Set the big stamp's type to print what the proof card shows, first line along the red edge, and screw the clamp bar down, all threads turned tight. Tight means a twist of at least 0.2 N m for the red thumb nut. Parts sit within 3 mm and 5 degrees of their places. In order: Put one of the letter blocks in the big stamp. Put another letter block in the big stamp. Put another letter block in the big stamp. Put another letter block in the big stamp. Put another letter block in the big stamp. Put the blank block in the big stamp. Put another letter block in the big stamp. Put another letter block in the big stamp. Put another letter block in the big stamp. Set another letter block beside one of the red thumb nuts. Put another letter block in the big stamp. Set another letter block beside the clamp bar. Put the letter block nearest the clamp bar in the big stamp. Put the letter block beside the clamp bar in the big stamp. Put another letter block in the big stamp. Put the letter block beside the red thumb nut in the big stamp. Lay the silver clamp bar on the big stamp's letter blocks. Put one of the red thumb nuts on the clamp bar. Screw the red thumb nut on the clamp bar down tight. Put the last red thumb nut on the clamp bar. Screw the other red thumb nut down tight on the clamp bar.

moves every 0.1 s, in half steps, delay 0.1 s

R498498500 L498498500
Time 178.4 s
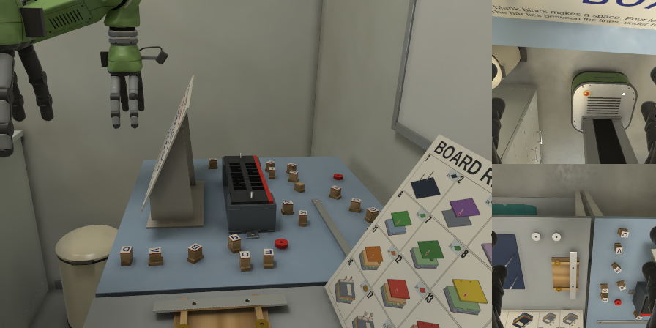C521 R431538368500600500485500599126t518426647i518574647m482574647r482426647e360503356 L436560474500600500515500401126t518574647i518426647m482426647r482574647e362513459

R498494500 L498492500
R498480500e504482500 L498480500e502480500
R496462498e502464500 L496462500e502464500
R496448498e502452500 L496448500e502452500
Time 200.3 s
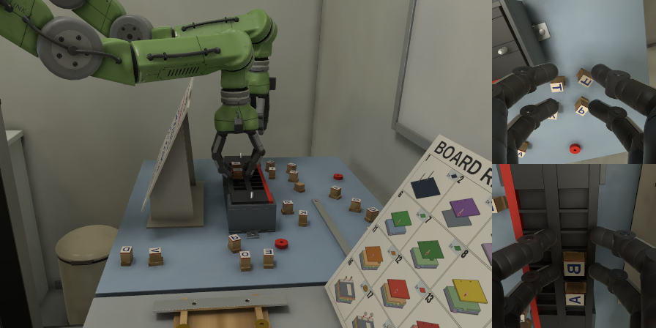C521 R497585461505600500401505488028t518478646i518522646m482522646r482479646e427519423 L508579514500600501519499598027t518522647i518478646m482478647r482522647e430520509

R515448443 L501500396498490500500
R524462405 L499502394498490500500
R530478379500500502500 L499502394500490498500
R532486371 L499502394500490500500
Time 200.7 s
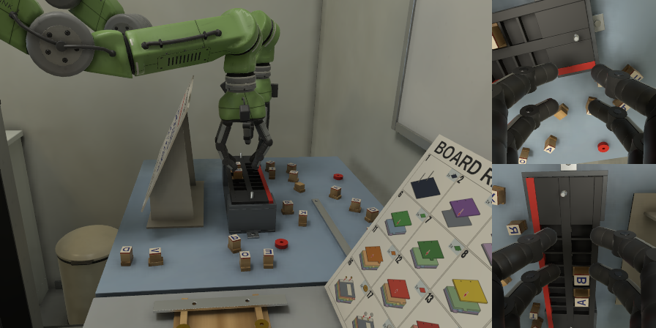C521 R502577444505600501401505488028t518478646i518522646m482522646r482478646e426518418 L508580492500600501512499599027t518522647i518478646m482478647r482522647e431519502

R534488369498500502500 L501502396498490500500
R534490369 L501504396498490500500
R534488371498500502500e529480469 L499502396498490500500
R532488373498500502500 L499500398498490500500
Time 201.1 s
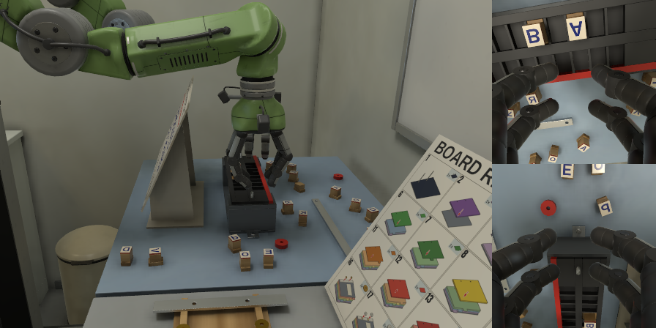C521 R509575417503600501401503488028t518478646i518522646m482522646r482478646e430515411 L508580470500600501504499600027t518522647i518478646m482478647r482522647e434516493

R532488371 L499502398498490498500
R532490371 L499504396498490498500
R534488371498500502500 L499502396498490500500
R532488373 L499500398498490500500
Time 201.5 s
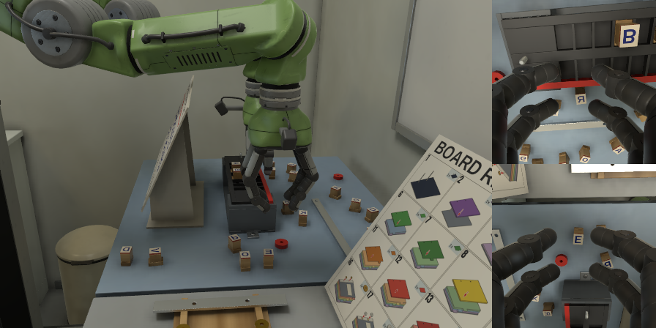C521 R516573390502600501401502488028t518478646i518522646m482522646r482478646e439511403 L508581448500600500497500600027t518522647i518478646m482478647r482522647e439510482

R534486373 L495502400498490500500
R532486373498500500500 L487504399498490498500
R532486373 L468506408498492498500
R530486377 L444512421
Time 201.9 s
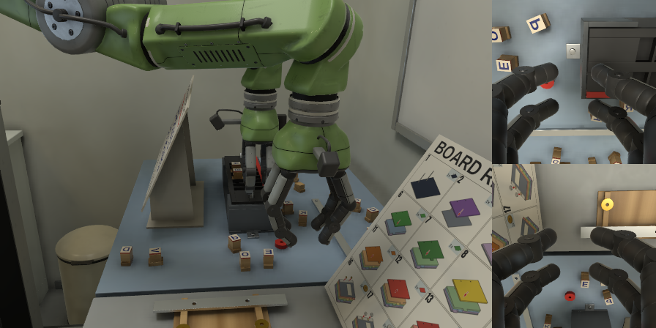C521 R523571363500600501401500488028t518478646i518522646m482522646r482478646e451504390 L506583427501600500490500599027t518522647i518478646m482478647r482522647e443502470

R527486395498500500500 L423516436500498500500
R520486419 L412518446
R512490451 L410520452
R503494480 L408522454
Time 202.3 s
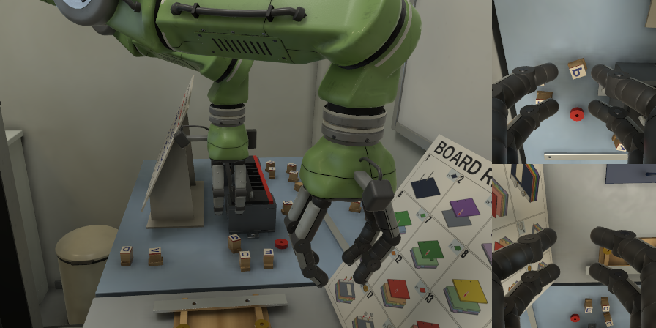C521 R528570345500600501401500488028t518478646i518522646m482522646r482478646e458496381 L491586415501600501489499599027t518522647i518478646m482478647r482522647e436505466

L410520454
R498498504 L410520452
L408520452
L406518456
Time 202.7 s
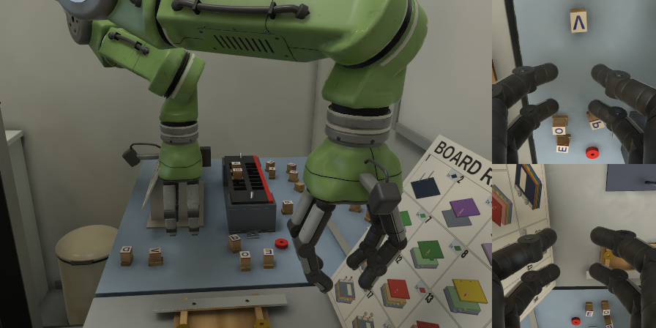C521 R528569344500600500401500488028t518478646i518522646m482522646r482478646e460495379 L471591404501600500489500599027t518522647i518478646m482478647r482522647e424510463

L403518470
L400512489
L407506514497502514500
R496496504498500500500 L426500535494506540500
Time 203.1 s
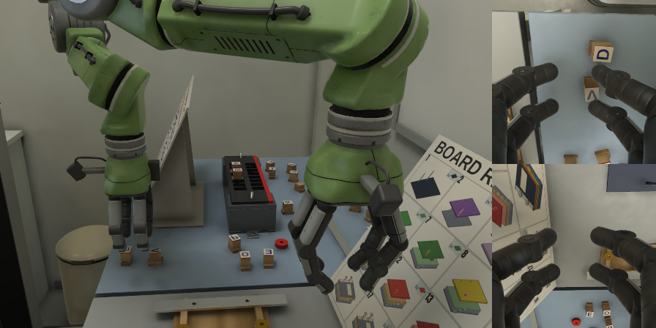C521 R528570344500600500401500488028t518478646i518522646m482522646r482478646e460495379 L451594400498600500489500599027t518522647i518478646m482478647r482522647e414515466

L458504536494510554500
L491520526496510554500
L505522514498506538500
L506510506499502518500
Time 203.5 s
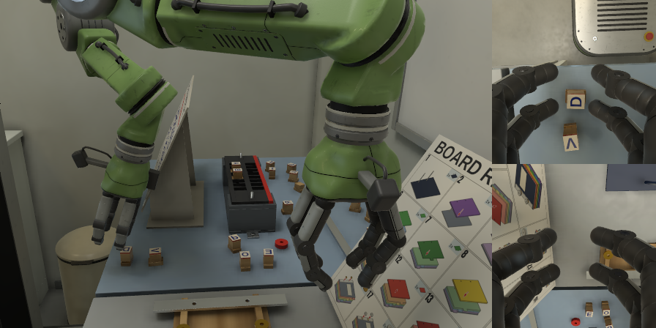C521 R529570344500600499401500488028t518478646i518522646m482522646r482478646e460495379 L445597406465594498495500600027t518522647i518478646m482478647r482522647e423512464

Le508520500
hold
L496496504
hold
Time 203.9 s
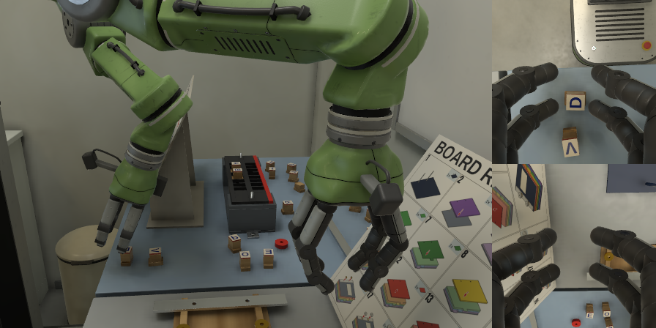C521 R528570344500600499401500488028t518478646i518522646m482522646r482478646e460495379 L445598406463593498495500600027t518522647i518478646m482478647r482522647e423511464

hold
hold
R500500502 L502498502
R500498504 L500498504
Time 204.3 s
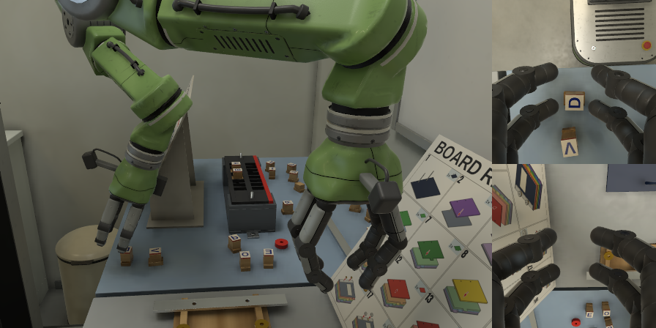C521 R529570344500600499401500488028t518478646i518522646m482522646r482478646e460495379 L446598406463593498495500600027t518522647i518478646m482478647r482522647e424511464

Le500524504
hold
Le500524502
hold
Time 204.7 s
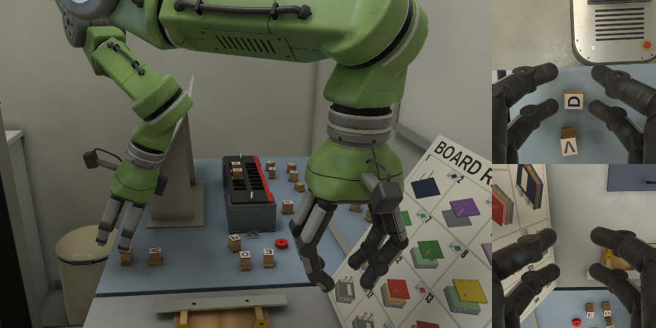C521 R529570344500600499401500488028t518478646i518522646m482522646r482478646e460495379 L446598406463593498495500600027t518522647i518478646m482478647r482522647e424511464

hold
Re502508498 L498512502500500502500e506508494
L496524502
L496526502500498502500
L498516500
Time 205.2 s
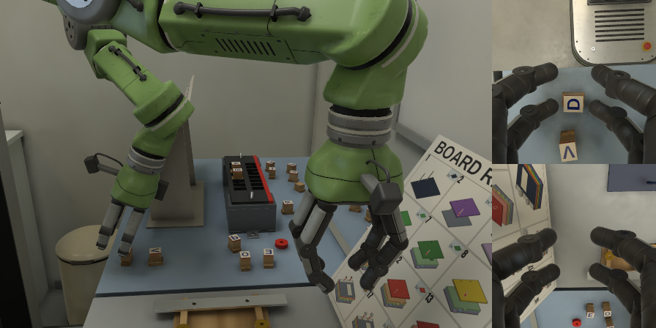C521 R529570344500600499401500488028t518478646i518522646m482522646r482478646e460497380 L445601406462593498495500600027t518522647i518478646m482478647r482522647e424513463

L498510502
hold
hold
hold
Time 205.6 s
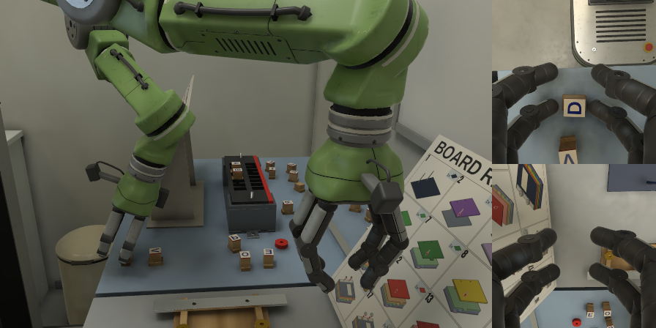C521 R529570344500600499401500488028t518478646i518522646m482522646r482478646e460496380 L446603406462592498495500600027t518522647i518478646m482478647r482522647e425512462

hold
hold
L496498502
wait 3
Lt500495500i500504500m500505500r500495500
hold
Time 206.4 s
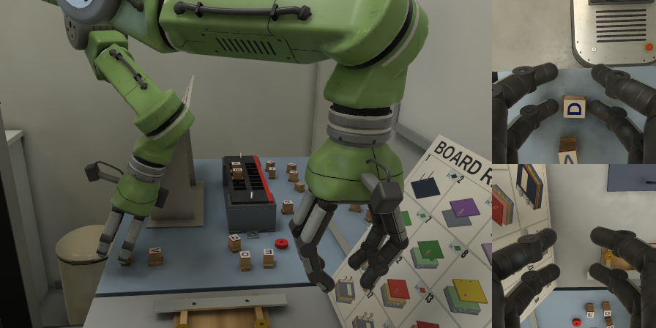C521 R529570344500600499401500488028t518478646i518522646m482522646r482478646e460496380 L445603406462592498495500600026t518521647i518479646m482479647r482521647e425512462

Lt500495500i500504500m500505500r500495500
Lt500498499m500503499r500497499
Lt500493497i500510497m500511496r500489496
Lt500488495i500517493m500518492r500482492
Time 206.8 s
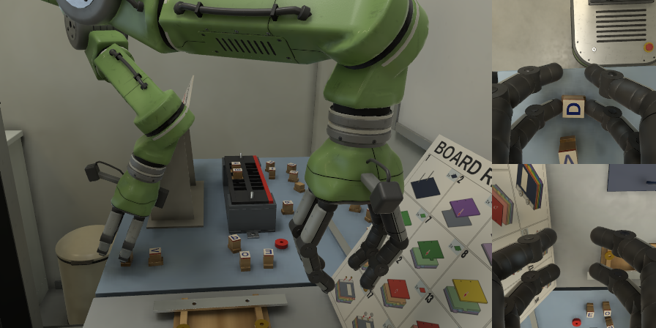C521 R529570344500600499401500488028t518478646i518522646m482522646r482478646e460496380 L445603406462592498495500600014t518515645i518485646m482484646r482516646e425512462

L498480502i500516493m500518492r500482492
L500450502500500498500i500508497m500516494r500484494
L516436495501500488500t500508504i500490505m500500501r500500501
L543442486501496474500
